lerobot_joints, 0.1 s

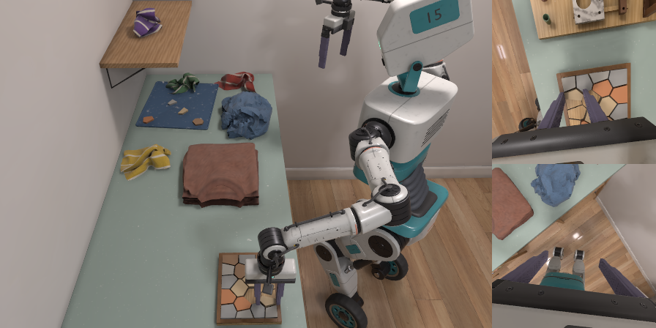R joints 153 8 -115 74 -28 100 -124, 369 -29 374, 0 0 -100, 0 -100 0, 128. L joints 72 135 -92 84 105 -76 82, 14 719 33, 0 0 -100, 71 70 0, 46. Torso joints 269. Base. Camera -336 1175 1060, 51 -54 -67, -72 -69 0
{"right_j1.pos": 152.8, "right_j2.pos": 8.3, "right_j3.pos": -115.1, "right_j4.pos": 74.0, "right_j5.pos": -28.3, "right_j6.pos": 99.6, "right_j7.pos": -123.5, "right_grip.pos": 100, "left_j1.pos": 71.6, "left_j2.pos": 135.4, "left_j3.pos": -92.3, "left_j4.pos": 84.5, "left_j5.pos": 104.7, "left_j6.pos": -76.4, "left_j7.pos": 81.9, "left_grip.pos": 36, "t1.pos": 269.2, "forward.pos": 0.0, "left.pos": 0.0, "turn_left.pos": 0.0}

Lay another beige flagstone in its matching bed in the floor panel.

{"right_j1.pos": 152.8, "right_j2.pos": 8.3, "right_j3.pos": -115.1, "right_j4.pos": 74.0, "right_j5.pos": -28.3, "right_j6.pos": 99.6, "right_j7.pos": -123.5, "right_grip.pos": 100, "left_j1.pos": 71.6, "left_j2.pos": 135.4, "left_j3.pos": -92.3, "left_j4.pos": 84.4, "left_j5.pos": 104.8, "left_j6.pos": -76.4, "left_j7.pos": 81.9, "left_grip.pos": 48, "t1.pos": 269.2, "forward.pos": 0.2, "left.pos": -0.1, "turn_left.pos": 0.0}
